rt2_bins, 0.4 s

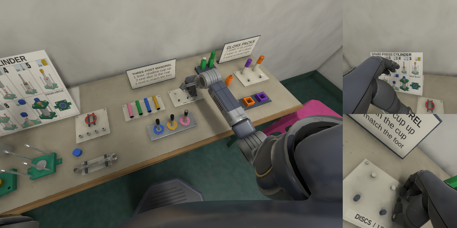R 580 -243 2, 0 0 -100, 100 10 0, 6, tips 17 32 106, 18 62 107, 7 43 74, -10 40 66, -21 39 60. L 365 323 407, 45 -25 -86, -76 -61 -22, 96, tips 15 12 123, 21 -106 124, 4 -106 125, -13 -107 122, -28 -104 102. Base. Head -14 59. Camera 98 -16 636, 50 -13 -86, -25 -97 0

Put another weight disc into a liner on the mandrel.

0 128 128 128 128 128 128 254 128 132 128 128 123 128 128 128 128 128 128 128 128 128 128 128 128 128 128 128 128 0 128 128 128 128 128 128 128 128 128 128 128 128 128 128 128 128 128 128 128 128
